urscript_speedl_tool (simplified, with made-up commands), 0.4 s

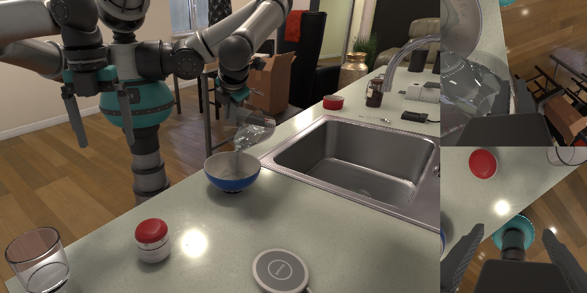R -231 224 497, 0 100 0, -100 0 -6, 80. L 17 276 735, -4 82 57, -66 -45 60, 9. Camera 437, -2 45 89, 100 4 0

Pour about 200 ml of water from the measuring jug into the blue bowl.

right: speedl(in_tool([0.000, 0.000, 0.000, 0.00, 0.00, 0.00]), a=5)
right: rq_move(0)
left: speedl(in_tool([0.005, 0.000, -0.007, -0.05, -0.07, -0.02]), a=5)
left: rq_move(253)
